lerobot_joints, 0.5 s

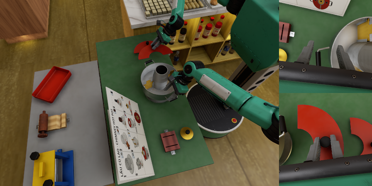R joints 99 68 -116 129 -142 61 81, 564 -316 149, 66 -3 -75, -4 -100 0, 23. L joints 102 30 -106 107 -111 70 78, 634 79 194, 46 -4 -89, -8 -100 0, 52. Torso joints 632. Base. Camera 901 445 970, -14 -47 -87, -95 32 -2
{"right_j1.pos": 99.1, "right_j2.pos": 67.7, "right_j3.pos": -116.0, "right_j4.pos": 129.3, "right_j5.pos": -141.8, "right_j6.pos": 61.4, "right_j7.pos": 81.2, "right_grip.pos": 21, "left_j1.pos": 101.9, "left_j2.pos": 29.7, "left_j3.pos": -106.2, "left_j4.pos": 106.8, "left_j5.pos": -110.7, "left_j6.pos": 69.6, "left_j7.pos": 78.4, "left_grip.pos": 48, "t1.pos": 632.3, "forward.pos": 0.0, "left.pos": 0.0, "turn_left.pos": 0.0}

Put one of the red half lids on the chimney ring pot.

{"right_j1.pos": 105.3, "right_j2.pos": 59.3, "right_j3.pos": -110.8, "right_j4.pos": 127.4, "right_j5.pos": -129.8, "right_j6.pos": 64.6, "right_j7.pos": 77.2, "right_grip.pos": 0, "left_j1.pos": 99.6, "left_j2.pos": 51.8, "left_j3.pos": -112.8, "left_j4.pos": 125.7, "left_j5.pos": -134.1, "left_j6.pos": 58.9, "left_j7.pos": 77.0, "left_grip.pos": 48, "t1.pos": 633.5, "forward.pos": -0.2, "left.pos": 0.0, "turn_left.pos": 0.0}
